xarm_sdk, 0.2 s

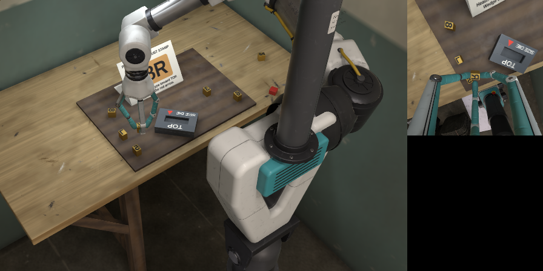R 521 -17 886, 0 1 -100, -79 -61 0, 19, tips 0 -18 199, 15 10 200, -10 6 197. Base. Camera -389 467 2010, 52 -41 -75, -59 -81 3
arm.set_servo_cartesian([521.0, -16.6, 886.0, -179.7, 0.2, -52.6])
arm.set_gripper_position(91)
arm.move_thumb(0.0, -18.0, 199.1)
arm.move_index(15.0, 9.7, 199.5)
arm.move_middle(-10.1, 5.6, 197.4)
base.move(0.0, 0.0, 0.0)

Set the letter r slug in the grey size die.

arm.set_servo_cartesian([519.9, -49.9, 885.8, -180.0, 0.0, -79.4])
arm.set_gripper_position(20)
arm.move_thumb(0.0, -12.6, 197.5)
arm.move_index(9.7, 2.3, 196.9)
arm.move_middle(-10.1, 5.5, 197.5)
base.move(0.0, 0.1, 0.0)
